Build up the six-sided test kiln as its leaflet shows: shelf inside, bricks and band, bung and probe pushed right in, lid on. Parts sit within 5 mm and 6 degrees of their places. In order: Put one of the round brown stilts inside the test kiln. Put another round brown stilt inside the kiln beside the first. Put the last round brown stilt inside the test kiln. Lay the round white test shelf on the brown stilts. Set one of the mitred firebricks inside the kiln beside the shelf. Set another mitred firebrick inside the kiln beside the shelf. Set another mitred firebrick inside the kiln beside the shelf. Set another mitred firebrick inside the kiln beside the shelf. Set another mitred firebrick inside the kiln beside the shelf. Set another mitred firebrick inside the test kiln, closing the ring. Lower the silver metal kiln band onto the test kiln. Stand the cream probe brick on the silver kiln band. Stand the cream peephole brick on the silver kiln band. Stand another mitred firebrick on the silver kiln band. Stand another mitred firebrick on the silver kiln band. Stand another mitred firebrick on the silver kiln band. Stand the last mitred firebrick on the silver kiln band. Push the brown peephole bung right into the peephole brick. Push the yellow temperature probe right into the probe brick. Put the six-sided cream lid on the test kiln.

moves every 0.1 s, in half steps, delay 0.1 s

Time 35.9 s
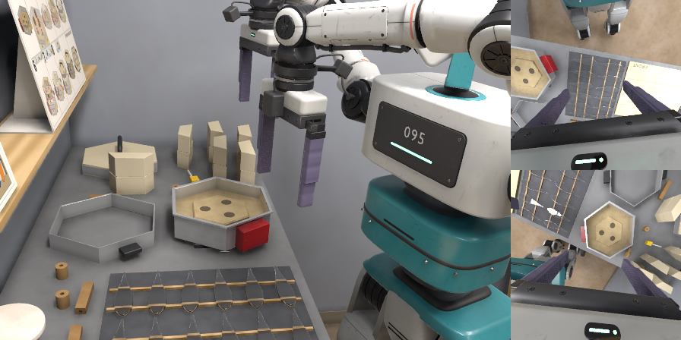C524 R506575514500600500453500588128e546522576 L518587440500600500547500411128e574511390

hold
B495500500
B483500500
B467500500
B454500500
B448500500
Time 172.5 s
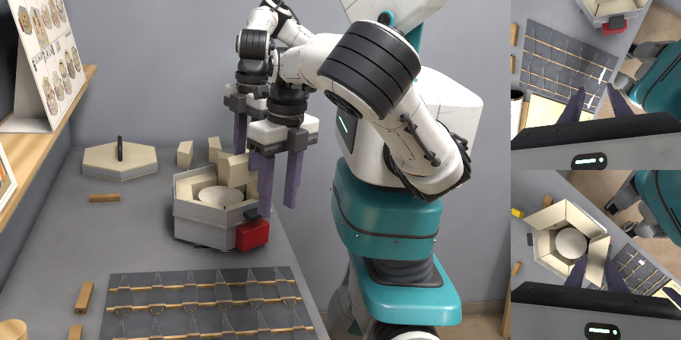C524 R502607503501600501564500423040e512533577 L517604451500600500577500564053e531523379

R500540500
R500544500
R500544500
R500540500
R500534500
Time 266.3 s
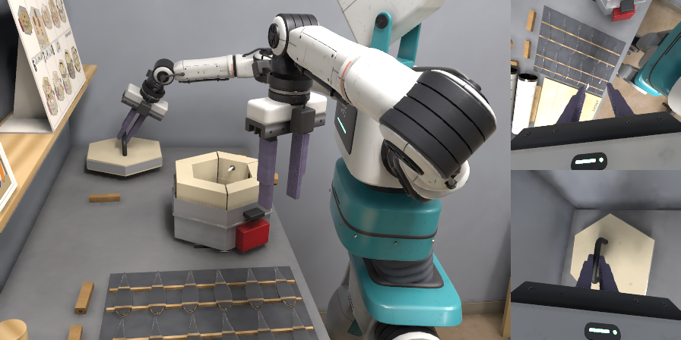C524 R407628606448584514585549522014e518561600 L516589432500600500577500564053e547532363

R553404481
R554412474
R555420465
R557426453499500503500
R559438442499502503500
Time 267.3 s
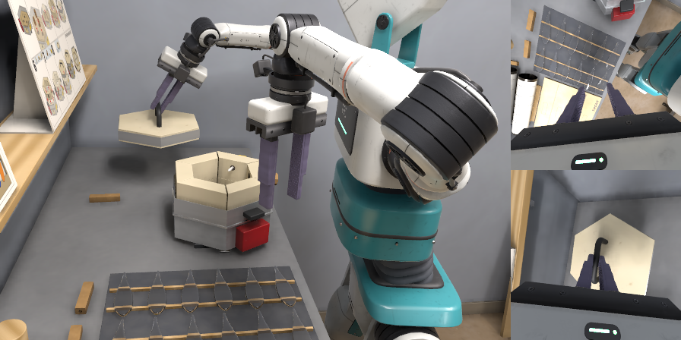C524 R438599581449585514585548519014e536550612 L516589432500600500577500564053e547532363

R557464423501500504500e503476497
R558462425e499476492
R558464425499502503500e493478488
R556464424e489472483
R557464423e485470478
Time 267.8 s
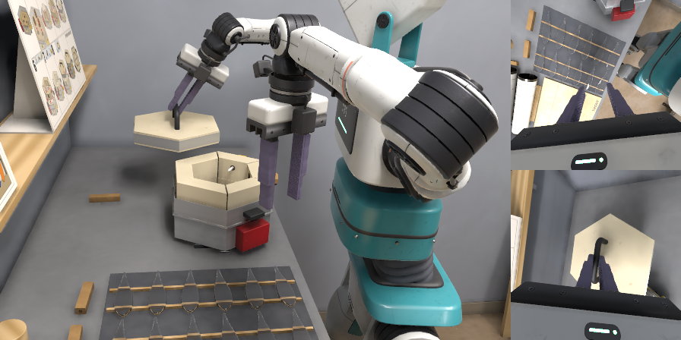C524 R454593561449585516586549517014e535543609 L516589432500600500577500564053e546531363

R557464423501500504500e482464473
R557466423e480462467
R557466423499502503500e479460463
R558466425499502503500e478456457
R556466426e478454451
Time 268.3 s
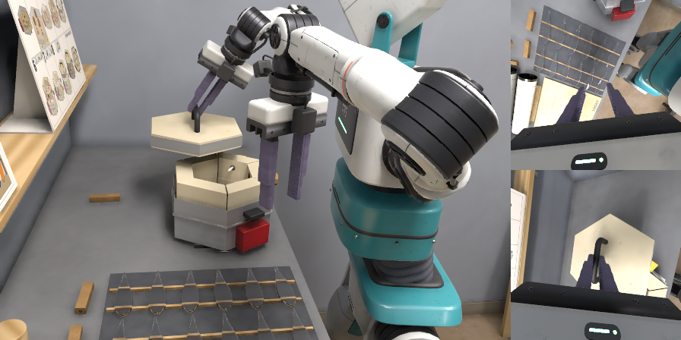C524 R470587541449585516586549515014e529533599 L516589432500600500577500564053e546531363

R558470425501500504500e478454446
R556478426e481456441
R548504438499500503500e478470446
R537528453499502503500e476486456
R520534475e480496471
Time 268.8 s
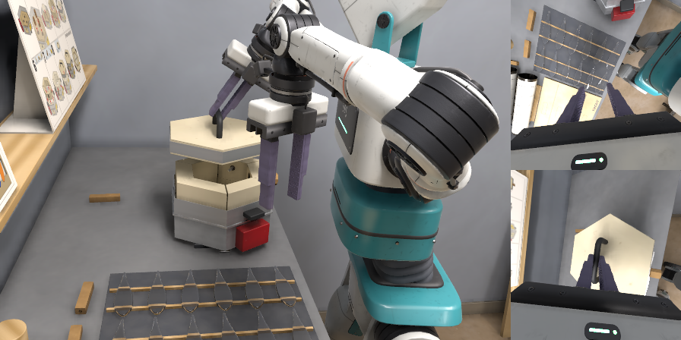C524 R484586523448584517586550514014e522525585 L516589431500600500577500564053e546531363

R507524491e488504487
R503506497e497502497
R504496499e501498497
Re502496499
hold
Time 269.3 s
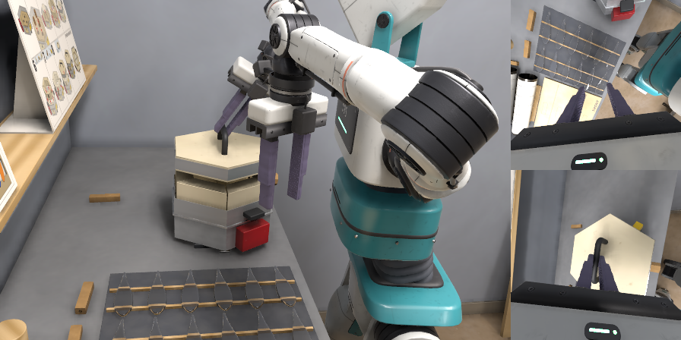C524 R486592521449584517586550514014e520526584 L516589431500600500577500564053e546531363

hold
hold
R504490499
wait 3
R505500502503500501500
R506512504
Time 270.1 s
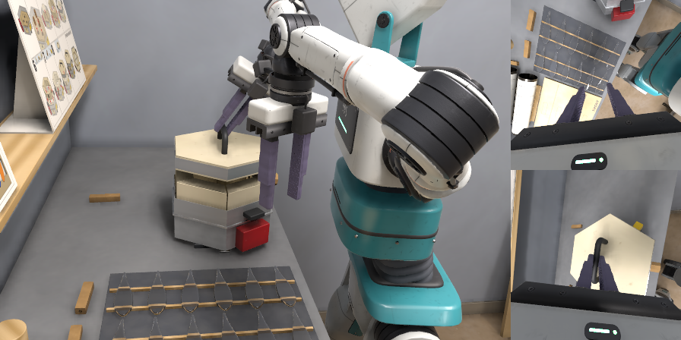C524 R486592521448584518586550514014e520526583 L516589432500600500577500564053e546531363

R505522502502500499500
R503522501
R504516500
R504508499
hold
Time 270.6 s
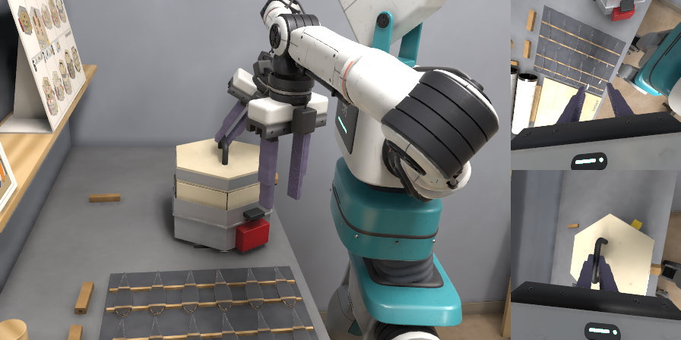C524 R486599521449584518586549514014e518528583 L516589432500600500577500564053e546531363

hold
R502496499
hold
R502492499
hold
hold
hold
R502500499500500500514
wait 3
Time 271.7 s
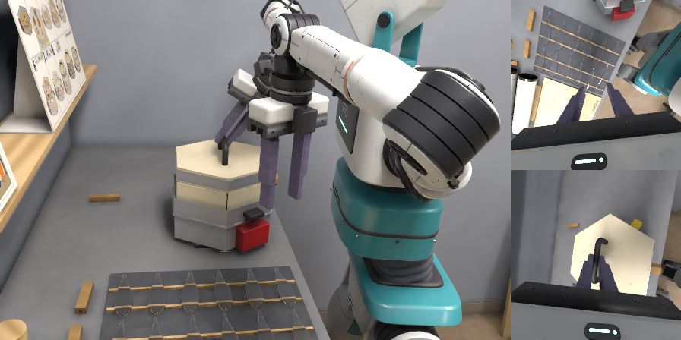C524 R486599521449584518586549514016e518528583 L516589431500600500577500564053e546531363

hold
hold
hold
R506494500
R512482497
R519464510499500496500
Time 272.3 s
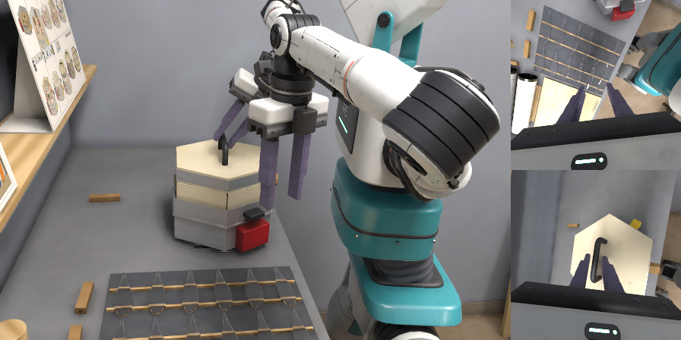C524 R488597521449584518586549514028e519527583 L516589431500600500577500564053e546531363

R525452529497500493540
R511470565495500487540
R488502600494500481540
R476520617493500477540e568572604
R474524618493500477523e571568586
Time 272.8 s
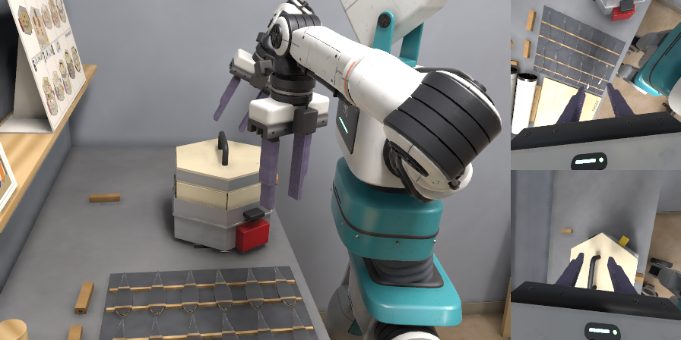C524 R488593541461591513592537512076e533537605 L516589432500600500577500564053e547531363

R475524616494500479500e565564566
R475524616494502479500e556556549
R474524618496502478500e546544535
R474522618496500478500e536536524
R474522618494500479500e523524514
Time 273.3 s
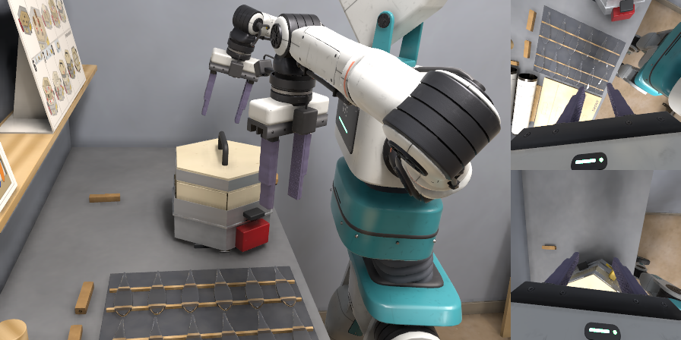C524 R481599573482598506598518511081e548551618 L516589431500600500577500564053e547531363

R473522616494500479500
R476518607497500482500
R478516591498502484500
R484512567499502487500
R489506541500500494500
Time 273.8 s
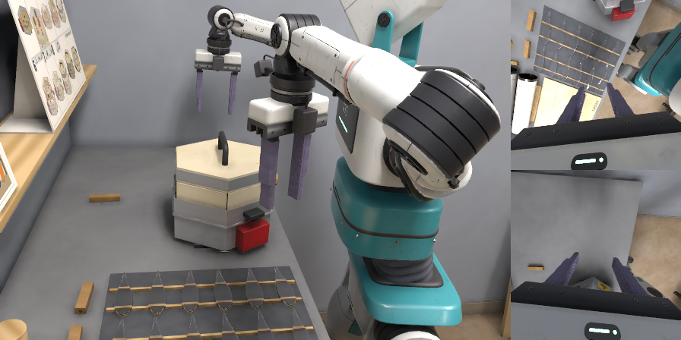C524 R475604599499600500600501509081e547554618 L516589431500600500577500564053e546531363

R495502519
R496500506502500499500
hold
hold
R500500500
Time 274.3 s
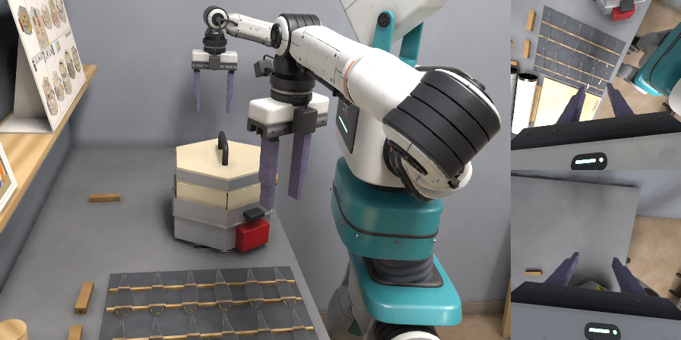C524 R475604602500600500600500510081e546554618 L516589431500600500577500564053e546531363

hold
hold
hold
hold
hold
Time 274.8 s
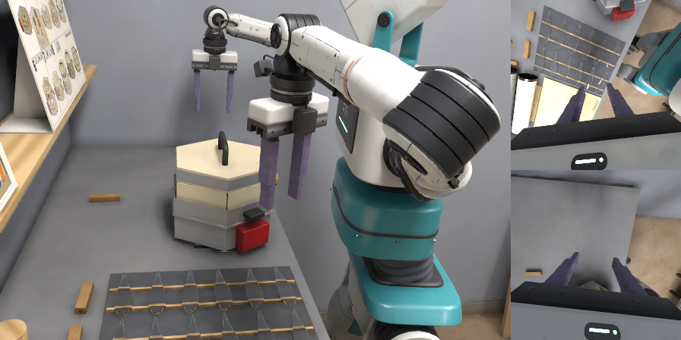C524 R475604602500600500600500510081e546554618 L516589431500600500577500564053e546531363

hold
hold
hold
hold
hold
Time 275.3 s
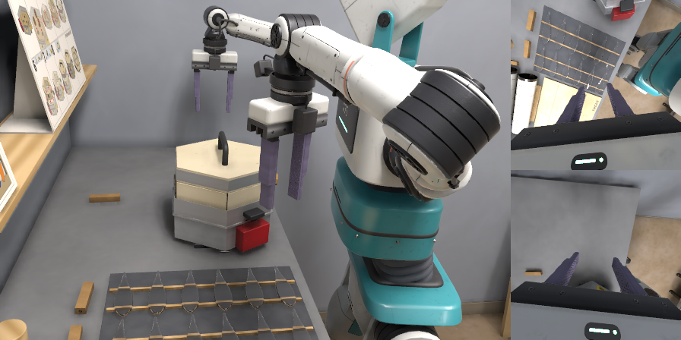C524 R475604602500600500600500510081e546554618 L516589431500600500577500564053e546531363

done
